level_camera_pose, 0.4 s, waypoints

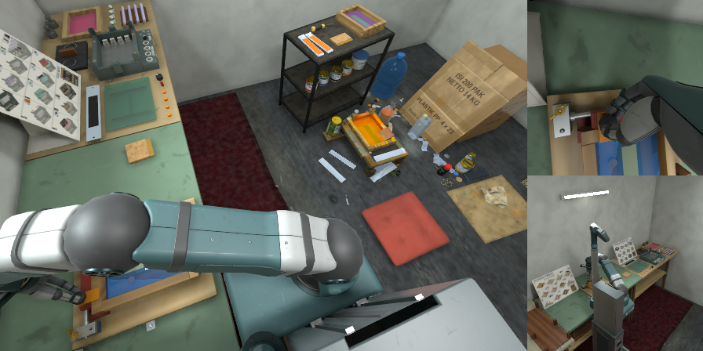R -479 694 47, 54 80 -27, -71 61 35, 17, tips 15 33 124, 23 64 125, 7 65 125. Base. Camera 766, 0 87 50, 100 0 0
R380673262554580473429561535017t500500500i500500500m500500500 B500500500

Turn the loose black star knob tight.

R382674263513580441484560578003t501510497i499493498m499494498
